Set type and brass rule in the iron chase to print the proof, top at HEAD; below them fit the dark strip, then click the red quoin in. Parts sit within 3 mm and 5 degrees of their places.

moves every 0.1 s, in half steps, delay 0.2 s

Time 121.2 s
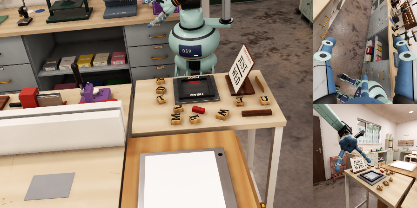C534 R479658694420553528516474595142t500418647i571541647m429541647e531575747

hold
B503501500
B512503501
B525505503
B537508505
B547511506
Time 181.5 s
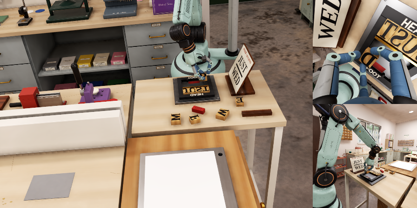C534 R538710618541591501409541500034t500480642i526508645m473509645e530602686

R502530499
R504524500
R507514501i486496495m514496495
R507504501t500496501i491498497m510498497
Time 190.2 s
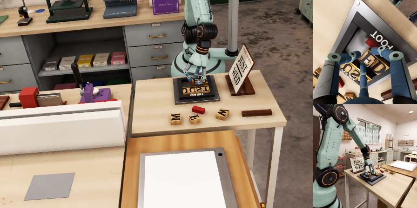C534 R525717617473596495595527514035t500481642i526509645m473510645e532602687

R500494500t500485504i504507502m496506502
R500492500i505507502m495507502
Ri504507501m497507501
Ri501505500m499504500
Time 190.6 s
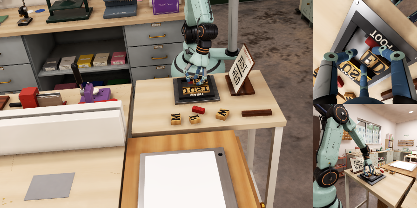C534 R526717617473596495595527514047t500469646i529512646m471513646e532602687

Ri499502500
hold
hold
R500484500
R501470497500496500500t500494500i505503500m496502500
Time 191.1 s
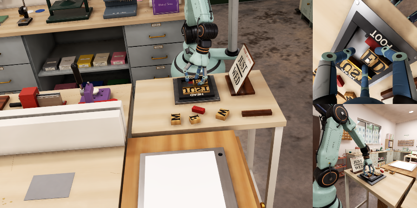C534 R526716617473596495595527514054t500465647i531518646m469518647e532602687

R507460477494488501500
R514462452486478502500m496502500
R521476425481468502500
R528488406480462505500
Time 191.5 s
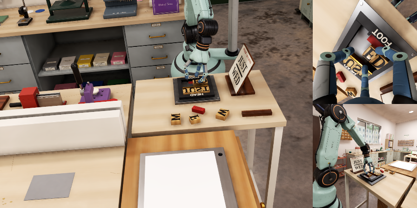C534 R526711615473596493595528517061t500461647i533519647m467519647e531601690

R530496396482460508500
R531498394484460509500
R531500394491460509500
R531502394496462511500
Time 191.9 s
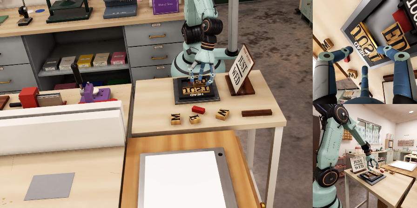C534 R532707596475593473586534537065t500459647i535520646m465520647e532602685

R529506395499462512500
R529508395503462512500
R527508395510464513500
R526508403512468512500
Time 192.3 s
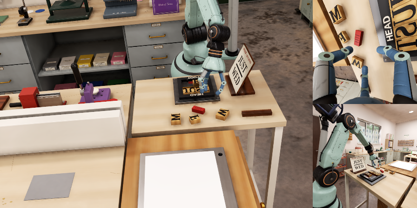C534 R539707573477590463570542558065t500459647i535520646m465520647e536608670

R521506429510476507500
R513504457506486504500
R506502480
R502502495500498500500
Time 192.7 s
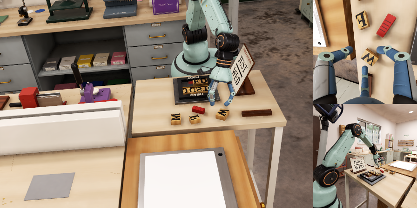C534 R544709553478591466551541576065t500459647i535520646m465520647e540617653

R500500500
hold
R500502500
R506510499
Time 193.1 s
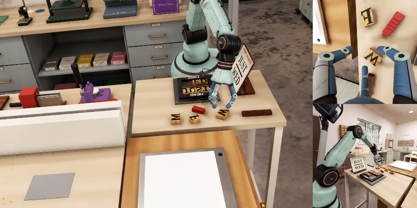C534 R545709551479592466548540578065t500459647i535520646m465520647e540619651

R512520497498498501500
R514532496
R513538499
R506534499
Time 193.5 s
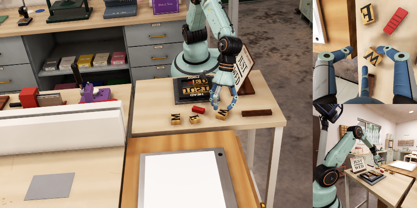C534 R547712550479591465548541578065t500459647i535520646m465520647e541620650

R501526502t500506500i495497500m505497500
R500516500t500512500i490494500m510494500
R500508500t500512500i490494500m510494500
hold
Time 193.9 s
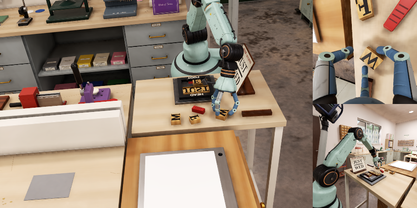C534 R548719550479591465548541578060t500462647i533519647m467519647e542622647

R500502500t500503499i496498499m505498499
Rt500505497i490495496m510495496
Rt500509496i484492493m516492493
Rt500509496m516492493
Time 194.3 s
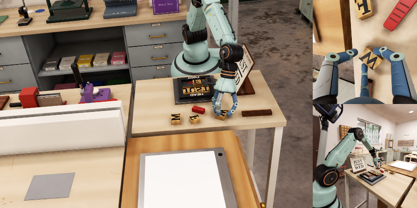C534 R548720550479591465548541578043t500472646i528514647m473514647e542623647

Rt500505498
hold
Rm515497495
R500490500
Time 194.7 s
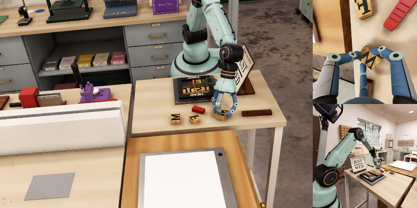C534 R548720550479591465548541578034t500481642i527510645m474509645e542623647

R500474500500502500500
R491460515497508499500
R481452539492516497500
R467456568489526494500
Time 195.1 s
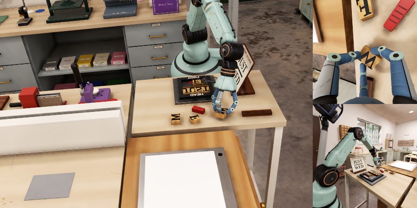C534 R548716550478591465549541577034t500481642i527510645m474509645e542622648

R455468590488536492500
R448482603490542492500
R447488607494542492500
R448492604499542492500
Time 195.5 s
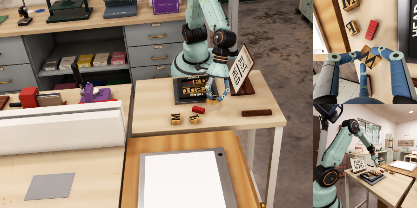C534 R540708566475589462566544561034t500481642i527510645m474509645e538612661

R447496605500546491500
R445502606506548493500
R445504606511548495500
R449508600516546497500
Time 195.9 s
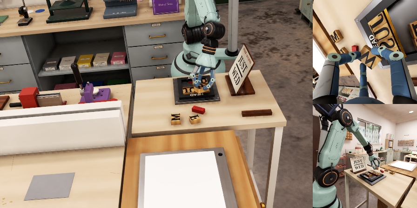C534 R528707589469590470585540535034t500481642i527510645m474509645e533604678

R450512597519546498500
R456512583518540501500
R471510557514530502500
R484506532512518501500
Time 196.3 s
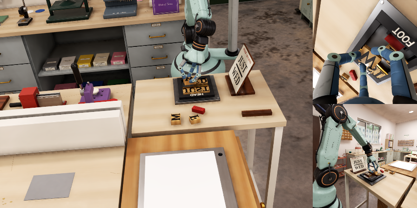C534 R516709611465593490593536509034t500481642i527509645m474509645e531601688

R492502512
hold
hold
hold
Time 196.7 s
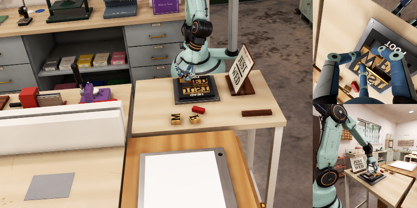C534 R513709618463593500593537501034t500481642i527509645m474509645e531601689

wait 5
R504508498499498498500
R505516498500496496500
R506520499
R506518499
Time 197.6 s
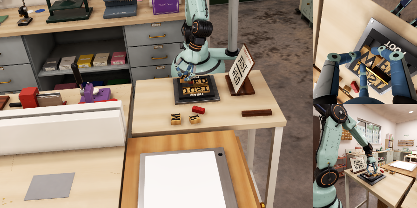C534 R514710617464593500593536501034t500481642i527509645m474509645e531601688

R508512499
R511506500
R507506501
R503512501
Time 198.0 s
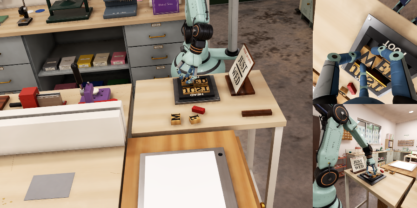C534 R515714617465594499594535503034t500481642i527509645m474509645e531602686

R500516500
R500514500
Rt500496502i489501498m510501498
R502498499t500489503i497505500m502506500
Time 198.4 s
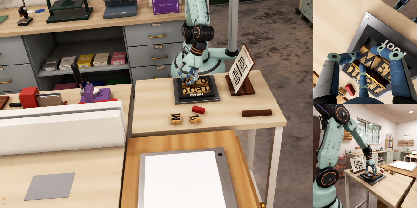C534 R516716617465594499594535503033t500481642i527508645m474508645e531602685

R502494499t500485504i503509502m496509502
R502494499t500488503i504509502m496510502
Ri504507501m496507501
R500498500i502504500
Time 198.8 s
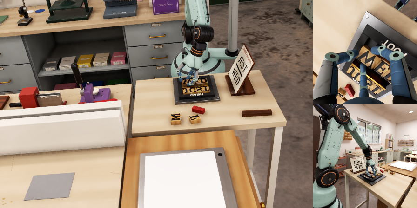C534 R516716617465594499594535503042t500472645i528511646m473511646e531602684

Ri500501500m499501500
hold
Rm501499500
hold
R500498500
R500484500499502498500
R503468497499504498500t500494500i505503500m495503500
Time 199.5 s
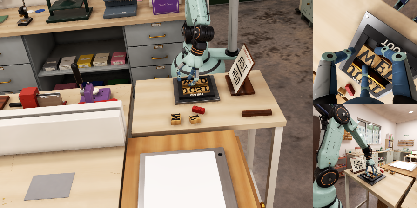C534 R516716617465594499594535503054t500466647i530518647m470518647e531602685

R518466477494514496500t500482500i515509500m485509500
R540472451490526493500t500471500i525514500m475515500
R557488428490534492500t500463500i531518500m469518500
R569502414489538490500t500467498i534519496m466519496
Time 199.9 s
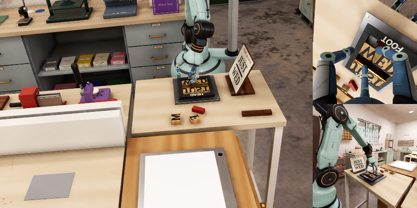C534 R518711615467594499594533497064t500459647i535520647m465520647e531602687

R573510410486542489500t500476496
R572510413486542489500t500487496
R573510410488544488500m496503498
R573510410489546490500t500497499
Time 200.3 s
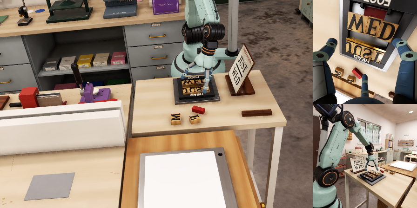C534 R532710598473596500591526468142t500418646i572541645m428541645e534606672

R573508410491548489500
R573506410491548489500
R574506412491550489500
R577506413493556490500t500501500
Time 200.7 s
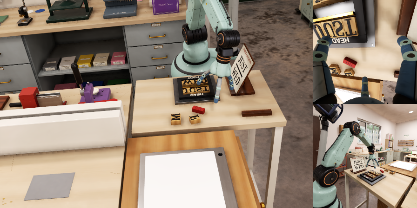C534 R548712579480598501576516437142t500412643i576544644m424544643e540616655

R582502424498562490500
R589498440500568489500
R596494474504570489500
R595492506508564490500
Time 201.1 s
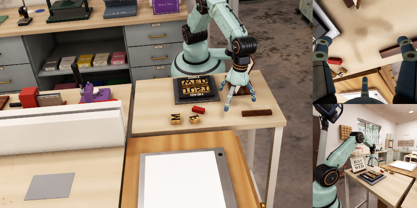C534 R566712561488599504544509411142t500412643i576544643m424544643e548631639

R569490522507544492500
R540494521506526493500
R517496514503512497500
hold
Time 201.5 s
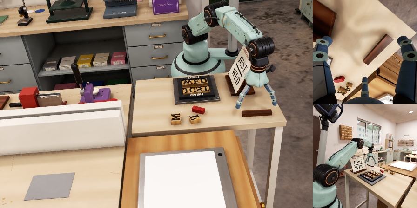C534 R585711560498599513501513401142t500413643i576544643m424544643e556641633

hold
hold
R499512498
R499524498
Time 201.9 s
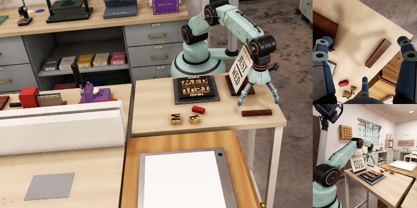C534 R587710562500599514496514401142t500413643i576544643m424544643e556641634

R499534498
R499536498
R499534498
R500526500t500506503i494497503m505497503
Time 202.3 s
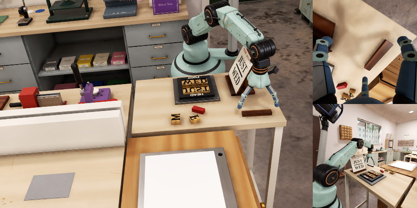C534 R587715561500599514496514401142t500413643i576544643m424544643e556642633

R500516500t500512503i489494503m510494503
R500508500t500511503m510494503
Ri490494501m510494501
R500502500i499500501m501500501
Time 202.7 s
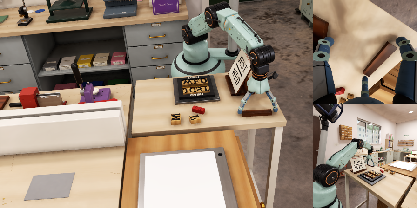C534 R587720561500599514496514401142t500418645i572541645m428542645e556643632

Rt500502500
hold
Rt500502500
Rt500503500i499500500
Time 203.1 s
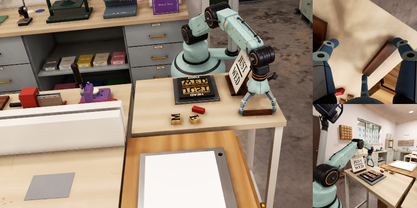C534 R587721561500599514496514401140t500425647i569538646m431539646e556643632

hold
Rm501500500
Rt500501500
hold
Rt500501500
Rt500499501i495498502m505498502
Rt500503502i488494504m512494504
Rt500509502i481490505m519490505
Rt500512502i479489505m521489505
Rt500509501i479491504
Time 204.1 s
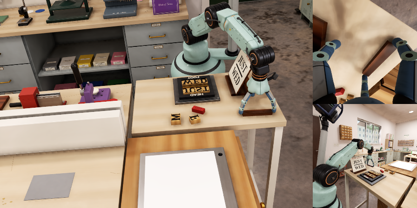C534 R587721561500599514496514401135t500429648i568538647m432539647e556643632

Rm521493504
hold
hold
hold
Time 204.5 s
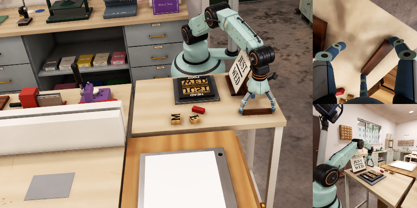C534 R587721561500599514496514401123t500441649i567532648m432533648e556643632

R500486500
R496470502
R478456501499496498500
R456452500498492496500
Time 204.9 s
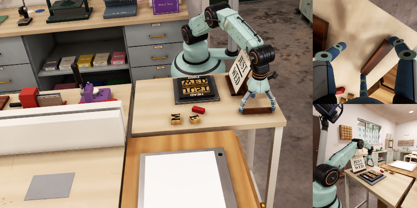C534 R587719561500599514496514401122t500441650i567531648m432532648e556643632

R426458507498488496500
R405472519497486497500
R403480537497490497500
R409484556497498499500
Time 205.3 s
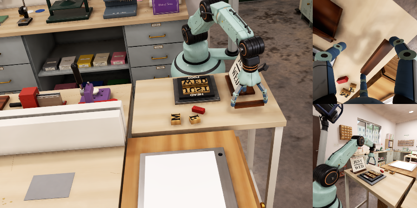C534 R575710562502599512503512401122t500441649i567531648m432532648e551636636

R422490575498506501500
R433496585499510503500
R441498593501510502500
R447500596501508502500
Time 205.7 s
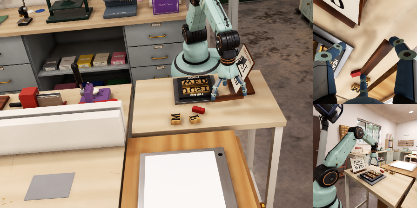C534 R557708575503599510504510401122t500441649i567531648m432532648e540621648

R448504598
R450504599501502502500
R454504598
R455506599
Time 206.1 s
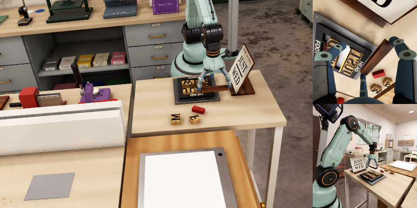C534 R545708596502600509499509400122t500441649i567531648m432532648e534609666

R455506599502498504500
R455506599
R458506596501498502500
R462506587
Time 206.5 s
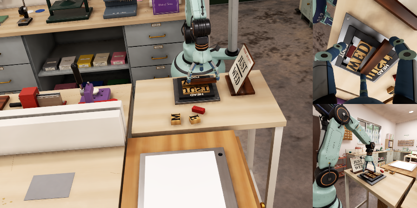C534 R534709618501600509499509400122t500441649i567531648m432532648e531602684

R472504565501498502500
R482502539
R490502518503498501500
hold
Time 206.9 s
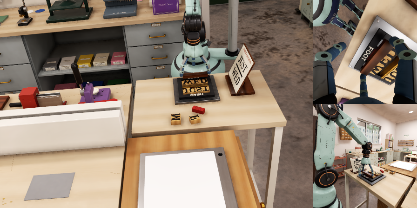C534 R527711634501600508500508400122t500441649i567531648m432532648e532599700

hold
hold
hold
hold
hold
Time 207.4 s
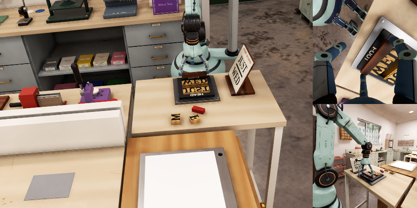C534 R526711636500600509501509400122t500441649i567531648m432532648e532599701

hold
R501508497498498501500
R503518492496498502500
R502516486
R502508479
R500504476499500498500
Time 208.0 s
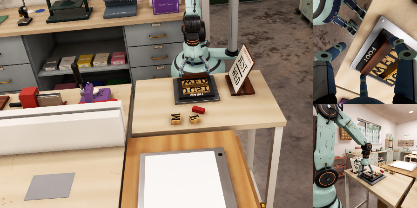C534 R527713635499600508501508400122t500441649i567531648m432532648e532599700

R499504478498500496500
R498504481499500494500
R496506486500500491500
R492504488499500494500
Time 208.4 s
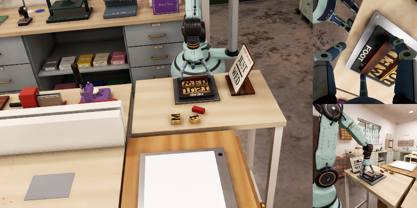C534 R527714630501600508502508400122t500441649i567531648m432532648e531600695

R490502492
R494504496499500503500
R500506496501500506500
R503506497501500506500
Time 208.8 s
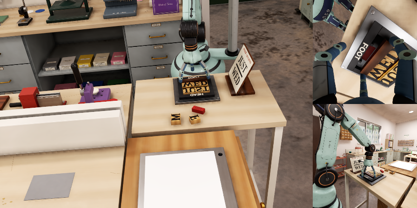C534 R525715627505600508502507400122t500441649i567531648m432532648e531601692

R503506497499500507500i480495503
Rt500494500i486499503m514499503
Rt500482498i498506500m503506500
Rt500476496i506511498m495510498
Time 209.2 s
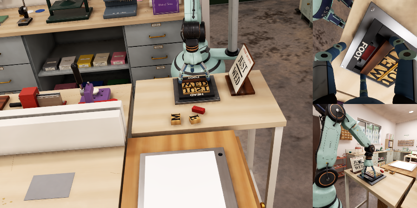C534 R526716627500600508502508400122t500441649i567531648m432532648e531601691

Ri507511497m493508497
Rt500489497i507509497m494508497
Ri503504498m497504498
Ri500501499m500502499
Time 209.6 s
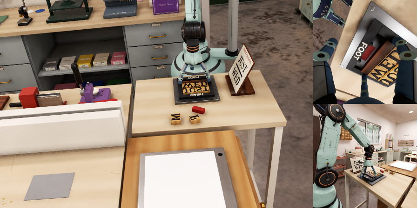C534 R526716627500600507502507400142t500419646i571540646m429540646e531601691

Ri499499500
hold
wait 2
R500492500
R500482500
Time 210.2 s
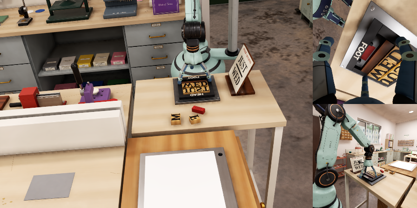C534 R526716627500600507502507400142t500415645i574542645m427543645e531601691

R501470497498502501500
R502460490494504501500t500507502i496498502m503498502
R503466468480510500500t500514502i490495502m508495502
R506482445469518499500m508495502
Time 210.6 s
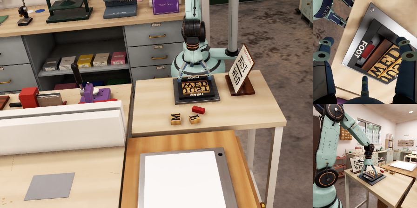C534 R526713627499600507501507400142t500415645i574542645m427543645e531600693

R508492431465522496500t500508500i489493501m512493501
R508496426469522494500t500507500i490494500m510494500
R507498422475522494500i491494500m510494500
R509500422483522492500t500505500i491495500m509494500
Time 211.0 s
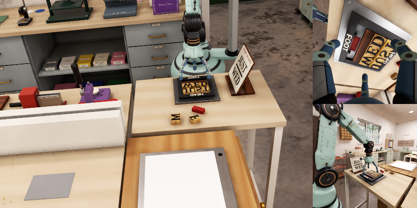C534 R527708616500599488489488401130t500428647i563537647m436537647e531600697

R509502422491522491500t500505500i491495500m510494500
R508502420500522491500t500506500i491495500m510494500
R506502421509522491500t500507500i491495500m510495500
R508504420517522490500t500508500i496498500m504498500
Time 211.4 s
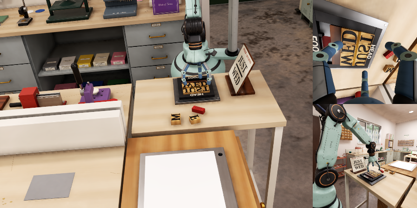C534 R529707598502597476472477407107t500435647i552530647m448530647e531601688

R507506418526522490500t500508500i496498500m504498500
R507508418532522492500t500509500i497498500
R507510427534520493500t500498500m503498500
R506508440532516494500t500502499i491495499m509495499
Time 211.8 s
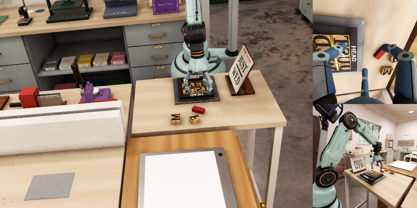C534 R530708581506599488455492411090t500444647i545526647m456526647e530609667

R503504459525510497500t500502500i499500500m501500500
R502502475515506500500m499501500
R501502488506504499500t500501500i501501500m498501500
Rt500502500i502501500m498501500
